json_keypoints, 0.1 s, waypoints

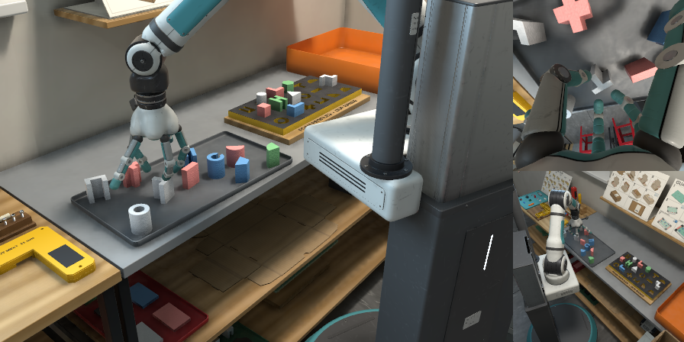R 323 479 860, 0 0 -100, -75 -66 0, 45, tips 0 -31 146, 113 -37 129, 18 24 146, -18 24 146, -113 -37 129. Base. Camera -677 764 1410, 78 -41 -48, -47 -88 -2
{"arm": {"points": [323.0, 478.8, 979.9, 347.4, 500.1, 859.9, 298.8, 457.4, 859.9], "thumb": [0.0, -30.9, 146.5], "index": [112.7, -36.7, 128.9], "middle": [17.7, 24.3, 146.3], "ring": [-17.6, 24.4, 146.3], "little": [-113.1, -36.8, 128.8]}, "base": [0.0, 0.0, 0.000]}

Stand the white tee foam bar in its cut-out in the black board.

{"arm": {"points": [322.7, 478.7, 976.9, 350.0, 502.0, 856.9, 295.5, 455.4, 856.9], "thumb": [0.0, -33.6, 146.5], "index": [112.8, -36.4, 129.5], "middle": [20.2, 27.1, 146.3], "ring": [-19.7, 28.0, 146.3], "little": [-113.3, -36.9, 128.3]}, "base": [0.4, 0.0, 0.000]}
